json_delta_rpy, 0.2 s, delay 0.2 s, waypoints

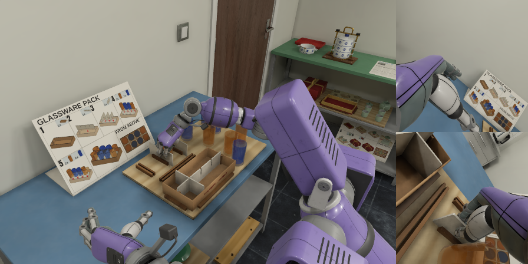R 706 -141 66, 34 -5 -94, 15 99 0, 0, tips 15 38 124, 24 52 126, 6 53 125, -10 40 61. L 484 338 317, 52 -79 -33, -84 -54 -5, 96, tips 15 12 123, 21 -106 124, 4 -106 125, -13 -107 122. Base. Camera 152 630 815, 39 -73 -56, -87 -49 3

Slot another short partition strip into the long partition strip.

{"right": {"position": {"x": -37.0, "y": 3.9, "z": 51.6}, "rotation": {"roll": 0.1, "pitch": -0.1, "yaw": 0.0}, "grip": 0.01, "thumb": {"thumb_x": 1.0, "thumb_y": 10.7, "thumb_z": -3.3}, "index": {"index_x": -1.5, "index_y": -5.6, "index_z": -2.0}, "middle": {"middle_x": -0.7, "middle_y": -4.7, "middle_z": -2.4}, "ring": {"ring_x": 0.0, "ring_y": 0.5, "ring_z": -3.2}}, "left": {"position": {"x": -0.2, "y": 0.0, "z": 0.1}}, "base": {"forward": -0.4, "left": -0.1, "turn_left": 0.0}}
